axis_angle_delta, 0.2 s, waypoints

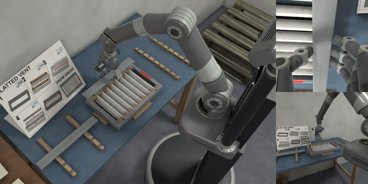R 610 11 110, 2 0 -100, 97 -25 2, 36, tips 0 -31 175, 30 29 178, 0 29 178, -30 29 178. Camera 76 880 1392, 22 -54 -81, -89 -46 6

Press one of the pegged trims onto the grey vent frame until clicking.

position: -0.3 -1.4 -1.5; rotation: -0.84 0.52 -0.13 0.3; gripper: 2.1; thumb: 0.0 2.9 -1.1; index: 0.0 -1.6 -0.5; middle: 0.0 -1.5 -0.4; ring: 0.0 -1.6 -0.5
